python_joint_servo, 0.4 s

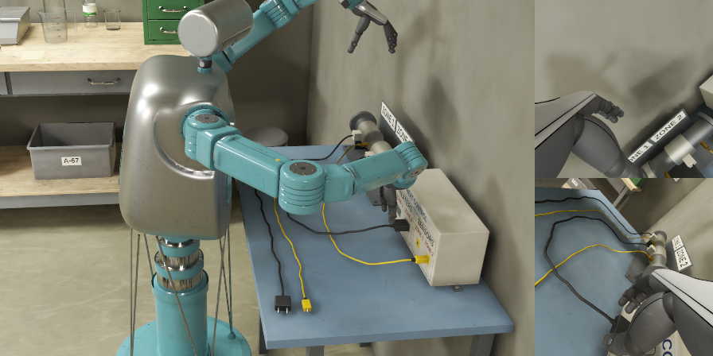R joints 97 57 -87 85 118 -69 -65, 536 -273 100, 8 -3 -100, 8 100 -2, 46, tips 15 17 124, 21 79 126, 4 77 126. L joints 133 20 -80 75 84 -98 54, 556 98 413, 0 0 -100, -100 0 0, 96, tips 15 12 123, 21 -106 124, 4 -106 125. Torso joints 258. Base. Camera 39 -1667 953, 12 88 -47, 99 -12 3
right.servo_j([1.685, 0.995, -1.517, 1.482, 2.058, -1.200, -1.129])
right.gripper.move(0.046)
right.move_thumb(0.015, 0.017, 0.124)
right.move_index(0.021, 0.079, 0.126)
right.move_middle(0.004, 0.077, 0.126)
left.servo_j([2.316, 0.356, -1.393, 1.309, 1.468, -1.702, 0.941])
left.gripper.move(0.096)
left.move_thumb(0.015, 0.012, 0.123)
left.move_index(0.021, -0.106, 0.124)
left.move_middle(0.004, -0.106, 0.125)
torso.move(0.258)
base.move(0.000, 0.000, 0.000)

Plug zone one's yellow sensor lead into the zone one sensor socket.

right.servo_j([1.714, 1.186, -1.553, 1.692, 1.942, -1.161, -0.794])
right.gripper.move(0.044)
right.move_index(0.021, 0.075, 0.126)
right.move_middle(0.004, 0.076, 0.126)
